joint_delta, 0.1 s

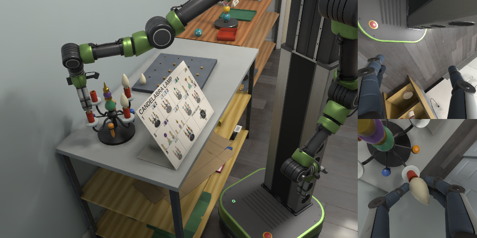R joints 18 56 35 -24 -88 -97, 722 -441 1016, 5 26 -96, 18 95 27, 27, tips 0 -23 145, 12 21 146, -12 21 146. L joints 1 -26 71 -1 -109 -1, 20 222 665, -39 0 -92, -92 0 39, 126, tips 0 75 145, 12 -74 147, -12 -74 147. Torso joints 721. Base. Camera 943 753 1810, -38 -69 -62, -84 53 -7

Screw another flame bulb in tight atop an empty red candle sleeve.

R500530441524375845485t500515495i500490497m500488497 L501500500499500499500 B500500500
